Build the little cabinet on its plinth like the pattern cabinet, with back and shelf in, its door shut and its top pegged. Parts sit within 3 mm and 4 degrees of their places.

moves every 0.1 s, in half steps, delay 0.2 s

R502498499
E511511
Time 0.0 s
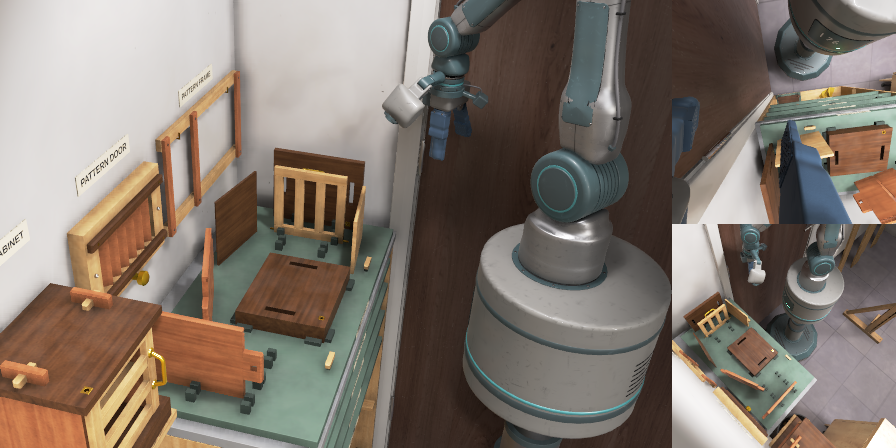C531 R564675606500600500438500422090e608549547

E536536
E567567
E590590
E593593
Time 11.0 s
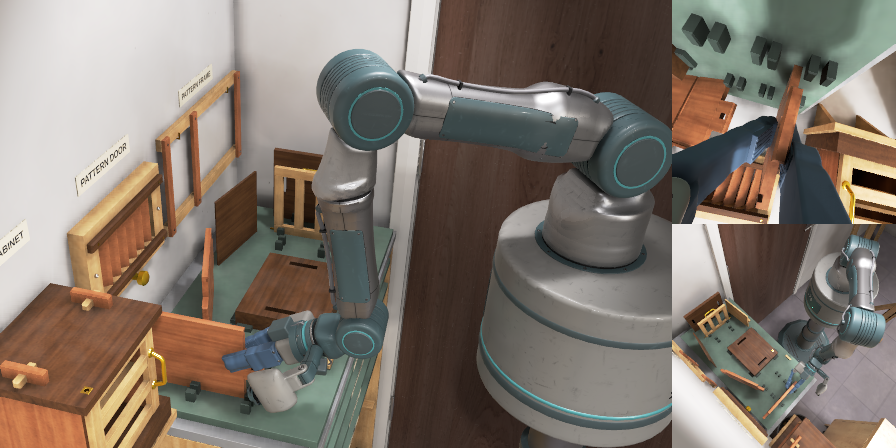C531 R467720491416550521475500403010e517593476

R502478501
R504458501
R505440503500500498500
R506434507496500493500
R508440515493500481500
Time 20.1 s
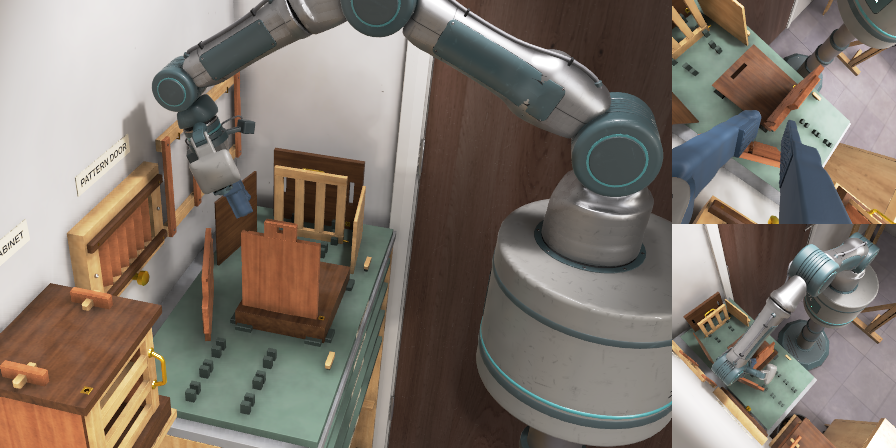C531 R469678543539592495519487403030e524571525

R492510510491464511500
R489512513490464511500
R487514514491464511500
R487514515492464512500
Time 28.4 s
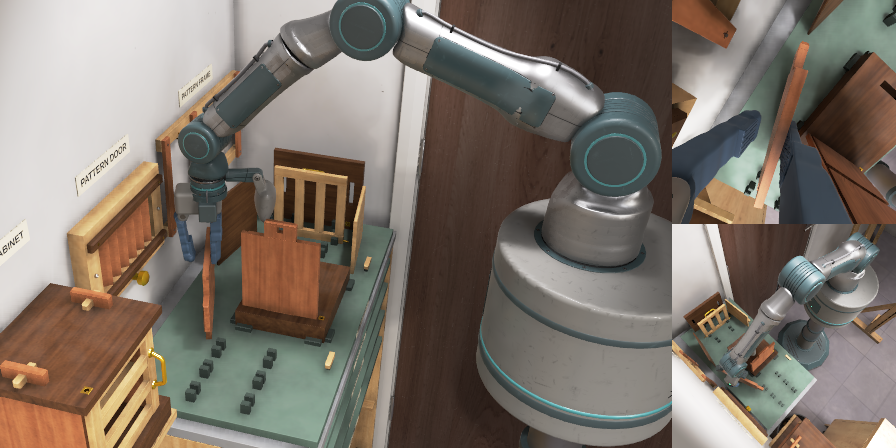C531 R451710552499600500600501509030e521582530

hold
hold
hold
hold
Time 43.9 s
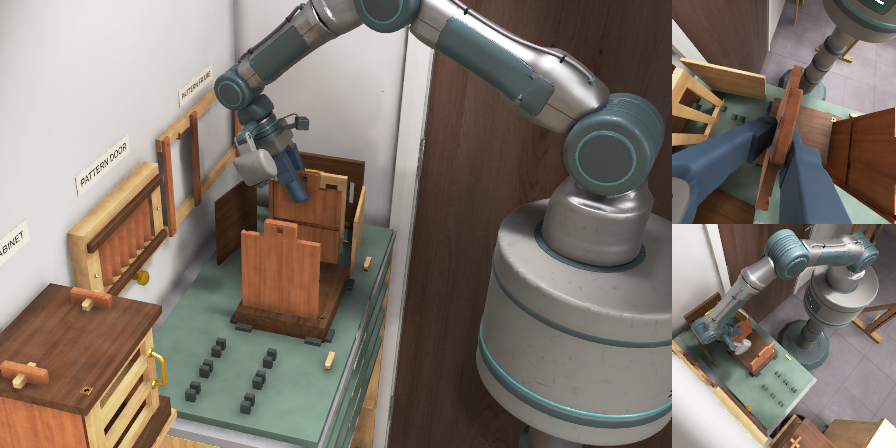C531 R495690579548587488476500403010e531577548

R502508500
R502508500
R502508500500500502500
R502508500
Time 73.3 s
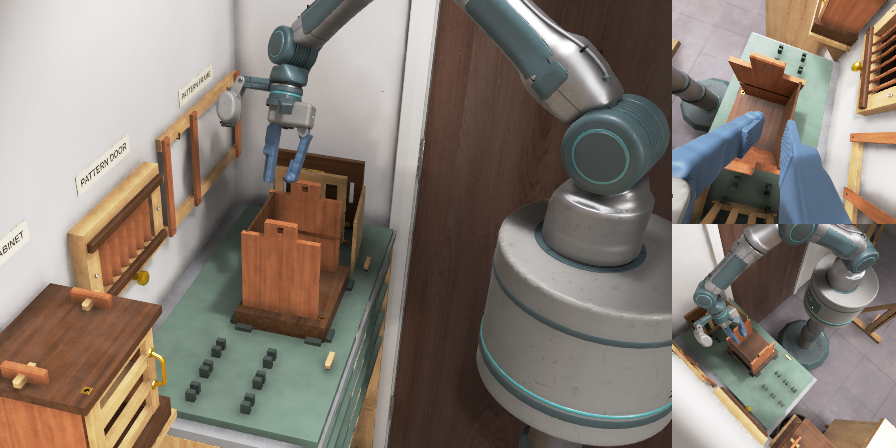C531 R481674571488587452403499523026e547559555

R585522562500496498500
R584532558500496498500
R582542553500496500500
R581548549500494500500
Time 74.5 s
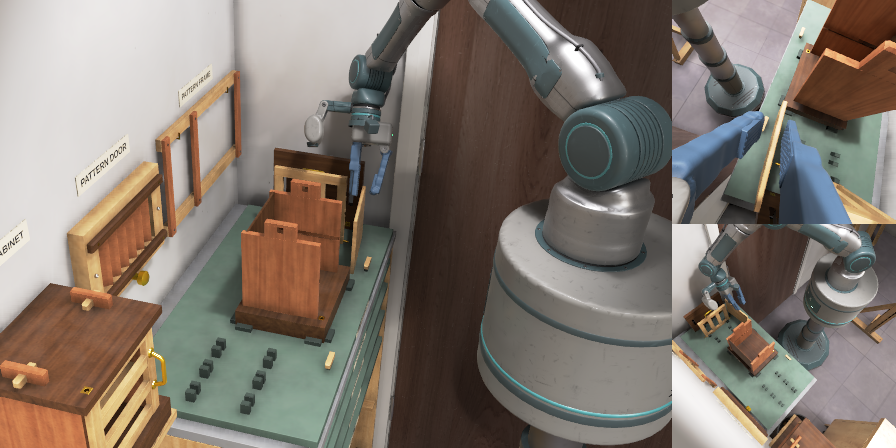C531 R523698600492586450401500515026e562571578

hold
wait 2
R497498496
hold
hold
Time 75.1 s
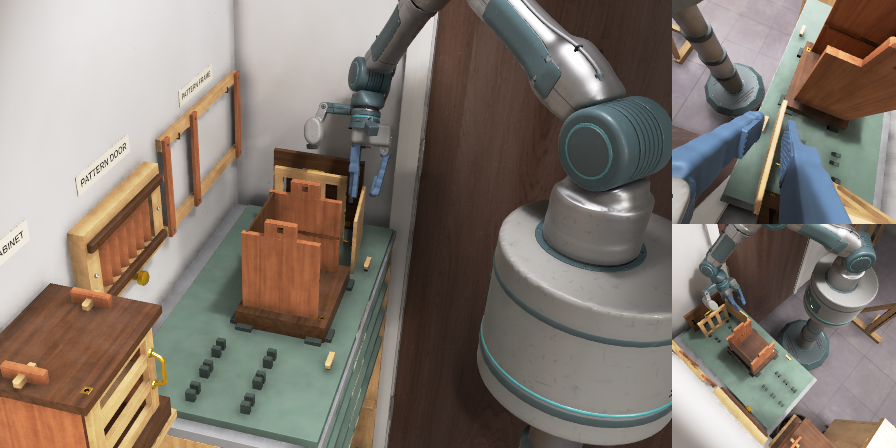C531 R522699600493587451401500515026e562571578

R501496496
hold
R501500496500500502500
R499514496
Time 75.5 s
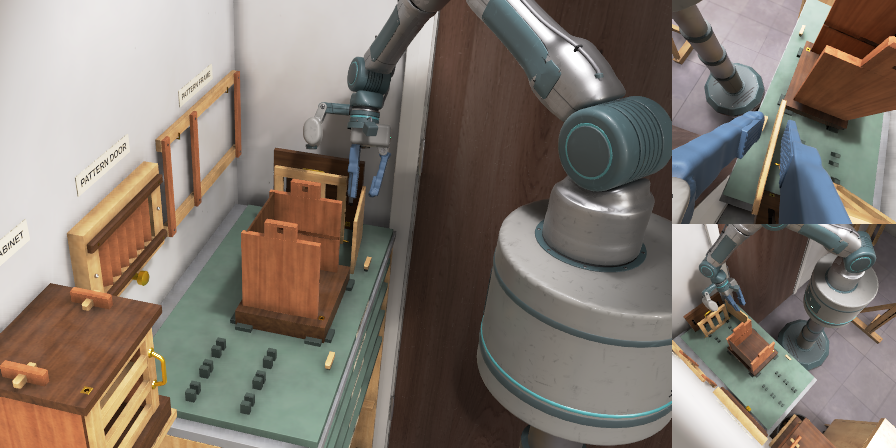C531 R522699600493587451401500515026e562571578

R499530494502500502500
R499544492
R499546492
R499542492
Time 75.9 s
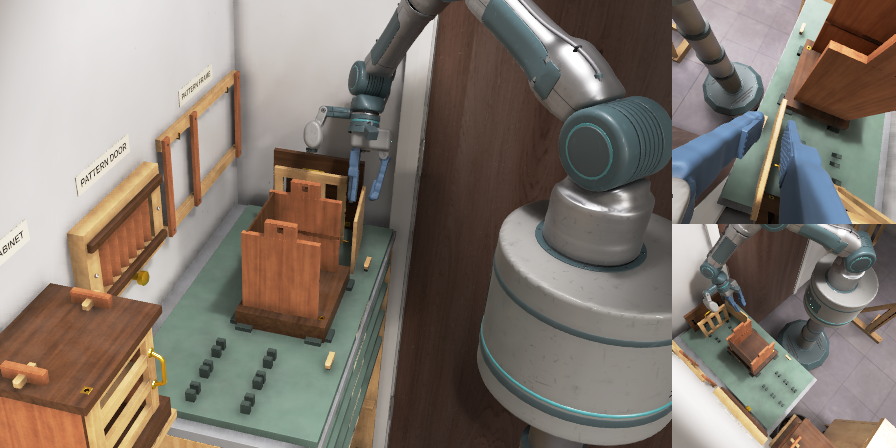C531 R522702600492587451401499515026e562573579

R501534494
R505518493
R507504495
hold
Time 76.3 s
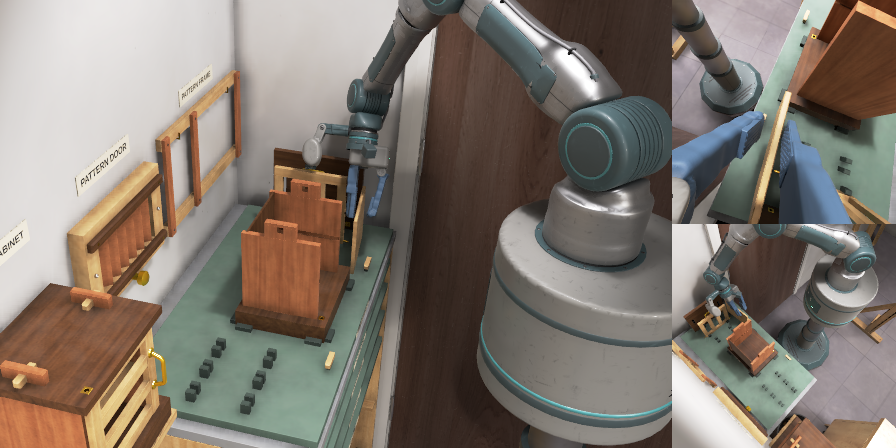C531 R522711598492587451401499515026e560579581

hold
hold
R500498498500500500474
hold
hold
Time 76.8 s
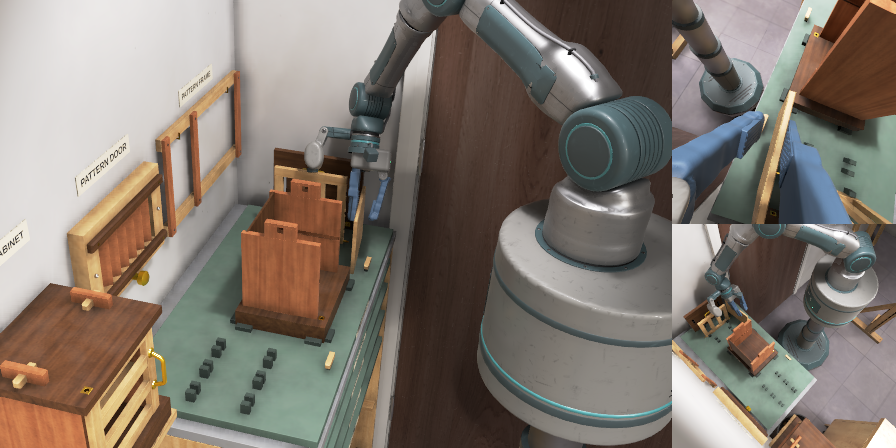C531 R523712598491587451401499515026e560580581

hold
hold
hold
hold
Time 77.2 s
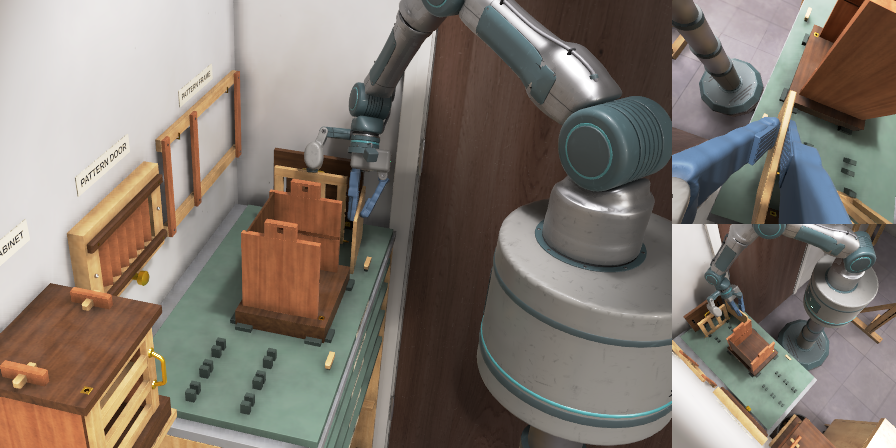C531 R523712598491587451401499515007e560580581

hold
R502478498
R501458496
R505442491500500502500
R513442480501500506500
R530456457503500520500
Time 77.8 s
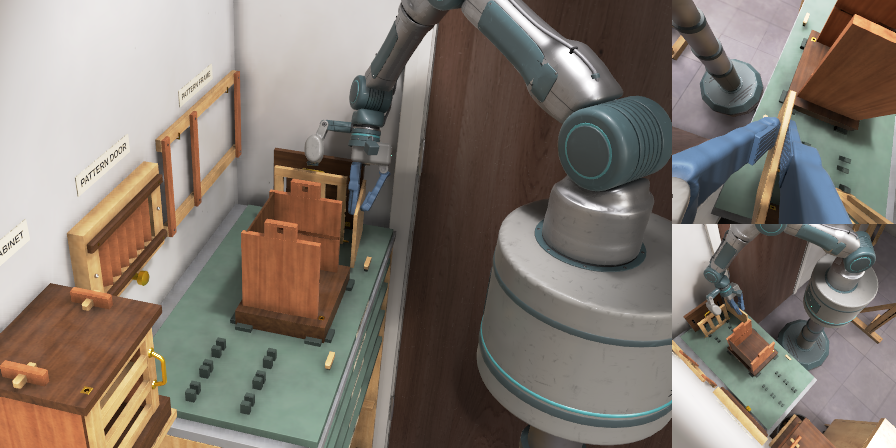C531 R523707598491587451401499515007e561577580

R549478433504498532500
R558496421504498536500
R555504424504500536500
R544508435505500536500
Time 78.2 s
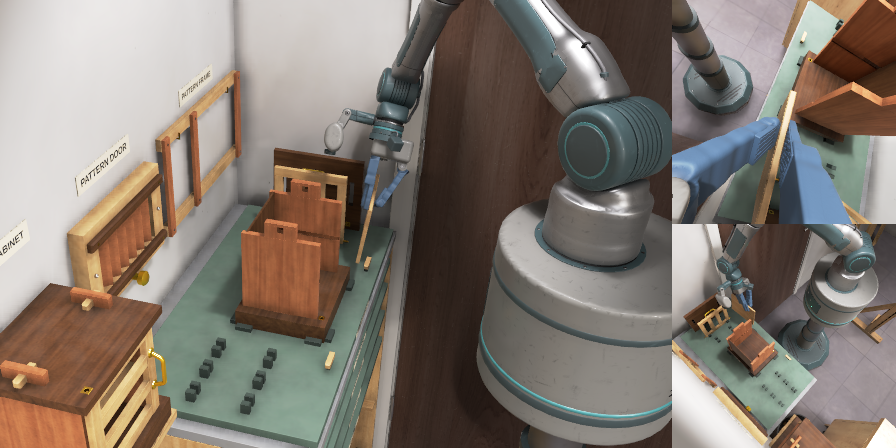C531 R530700588477586454403482515007e568563576

R534508444506500538500
R526506453504500538500
R519504459505502538500
R512504467506502537500
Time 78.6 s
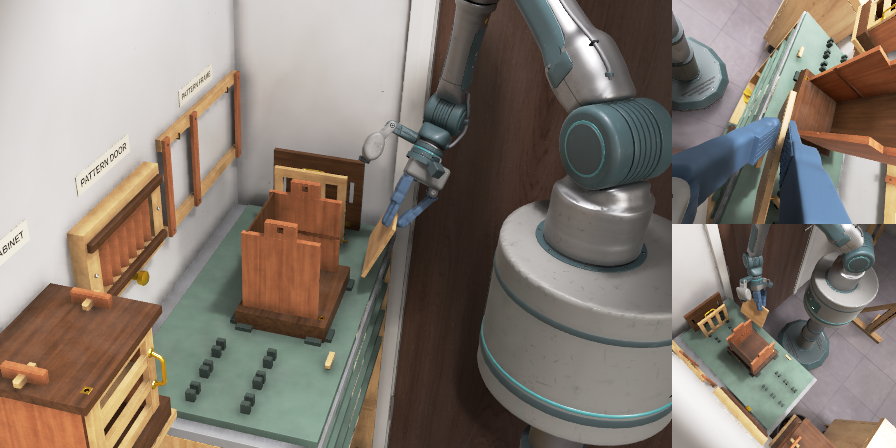C531 R539702576454578458411456514007e578559579

R508504473507502537500
R504502476506502537500
R502502478505502538500
R501502476506502538500
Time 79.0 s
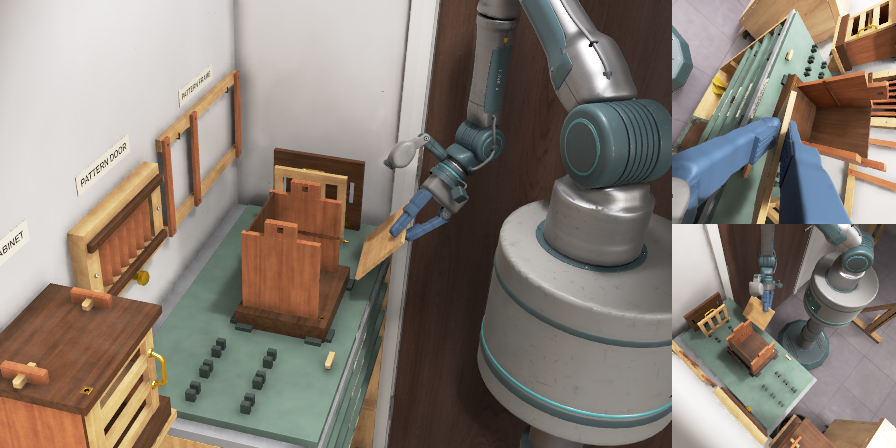C531 R541704570434565462427433513007e585566586

R502502472506504538500
R502502466507504539500
R502502459507504537500
R501504451507502537500
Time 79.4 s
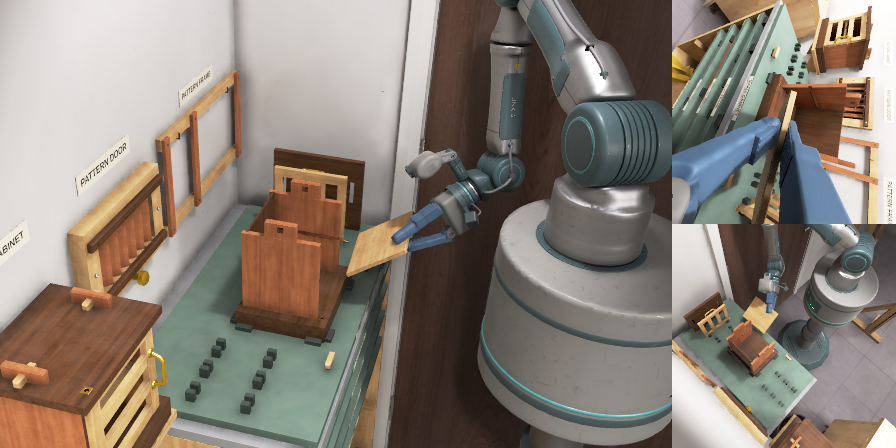C531 R542705565418546466448415511007e592579594

R499506444508504538500
R500506435508504538500
R498506429508504536500
R492508427508502536500
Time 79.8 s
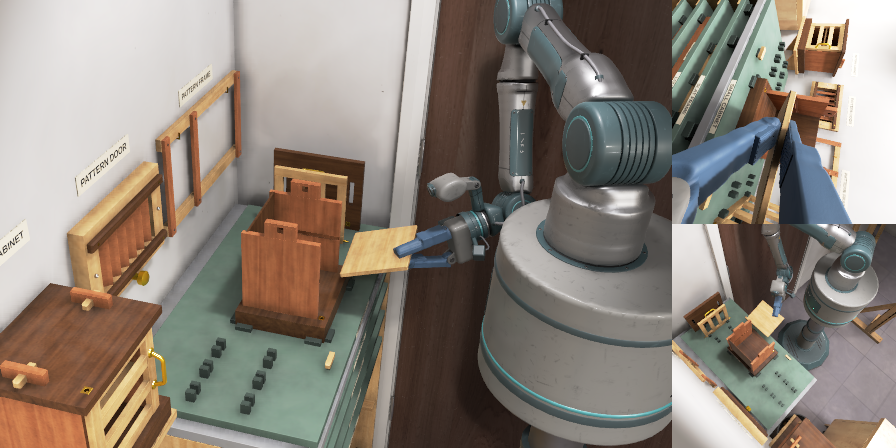C531 R542706554407523470474404506007e597598601

R482508434509502532500
R470504460506502523500
R465502486
R476500497
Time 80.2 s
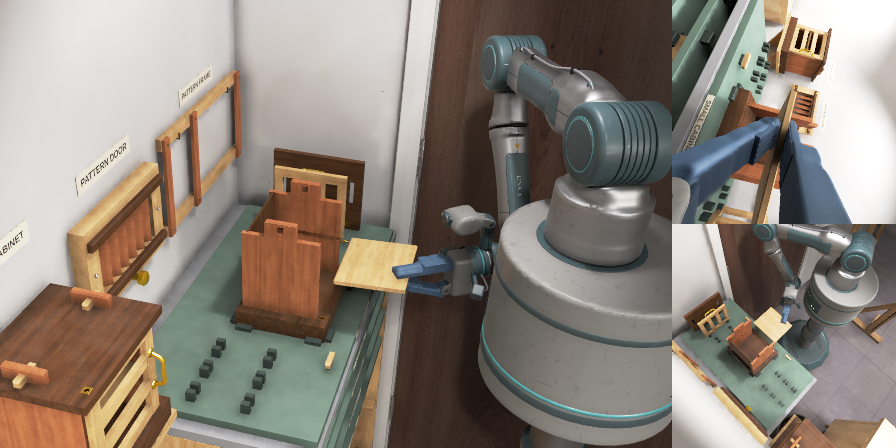C531 R539708541404502473498400500007e595622602

R492498498
hold
hold
R499498498
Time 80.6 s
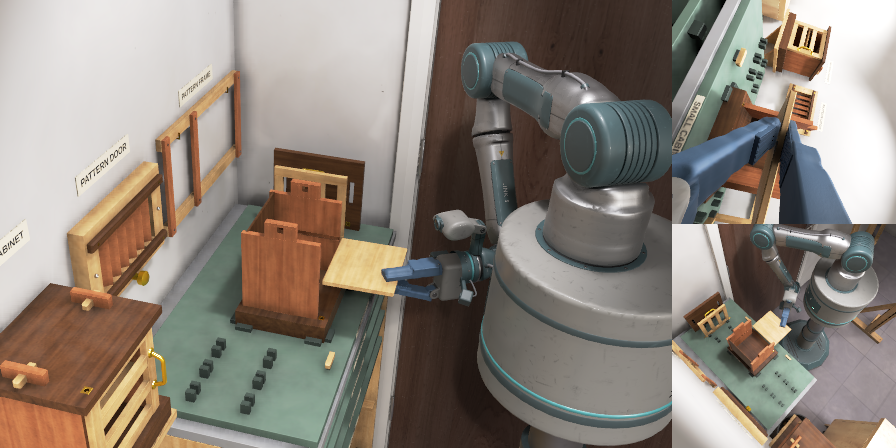C531 R535708540404500473500400500007e586625600

R496498499501500502500
R496500499
R498500499
R498500501502500501500
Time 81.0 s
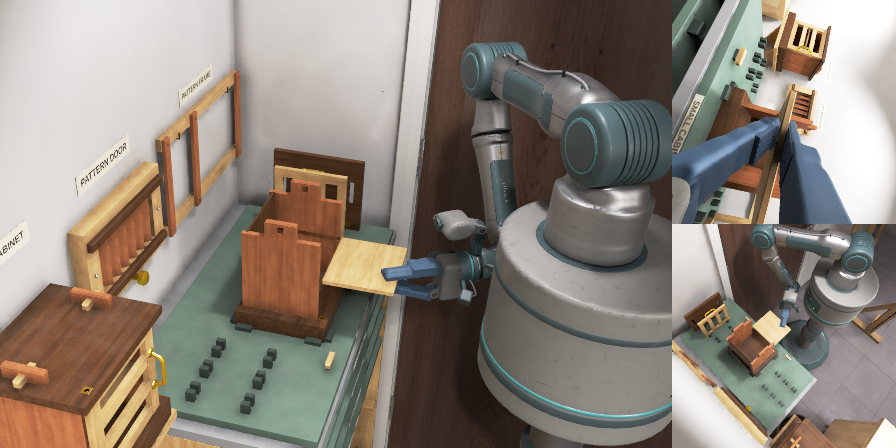C531 R534708541404500473500400500007e586625600

R494498500
R490498499502500501500
R490498499
R489498501
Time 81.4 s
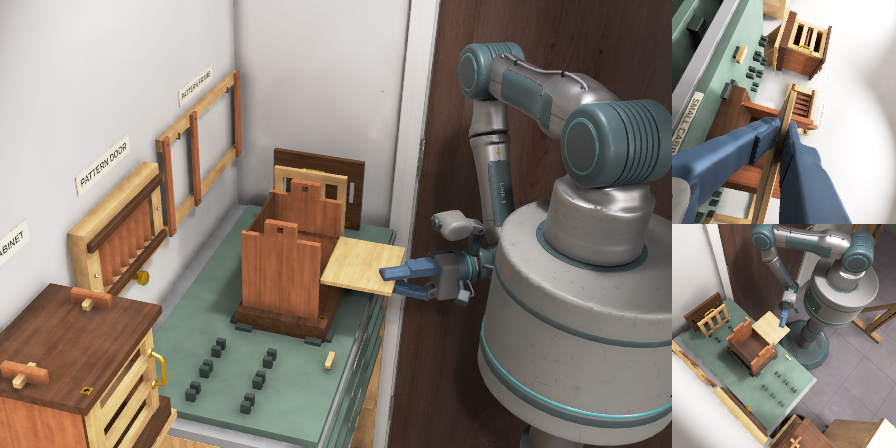C531 R533709541404499473501400499007e584625600

R489498501
R490498499
hold
hold
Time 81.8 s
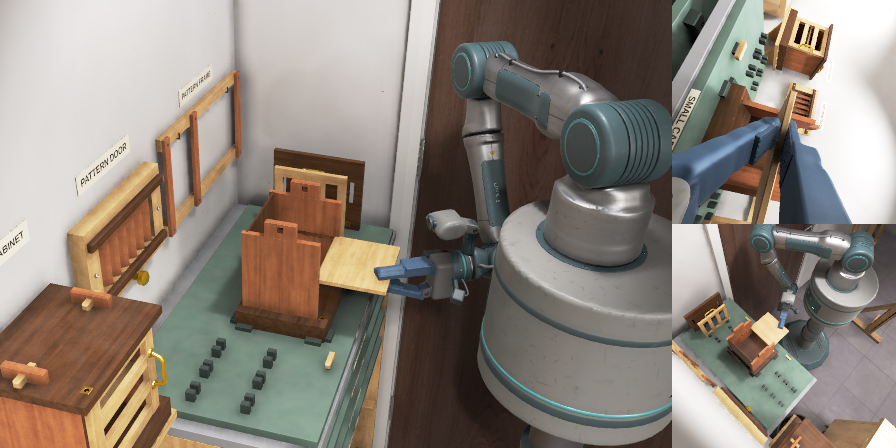C531 R531709542404500473501400499007e581624599

hold
R501498498
hold
hold
R501498498
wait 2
R479500502
R456500508
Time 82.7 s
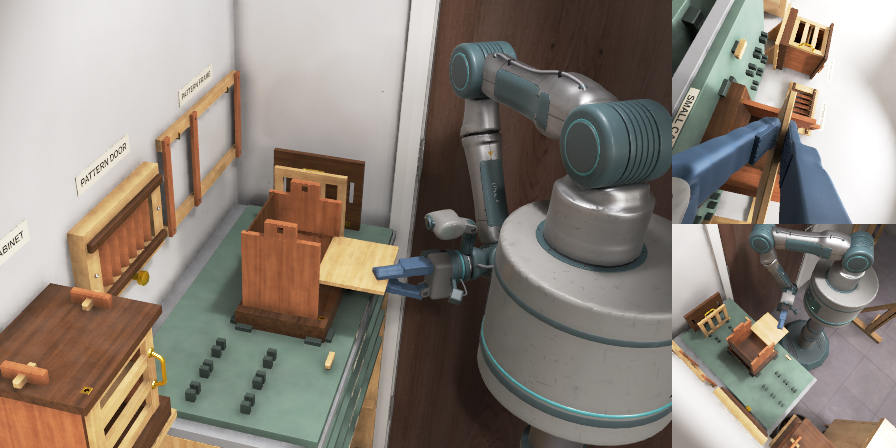C531 R531709542404500473501400499007e580624598

R440500512
R438500513
R438500513
R438500513
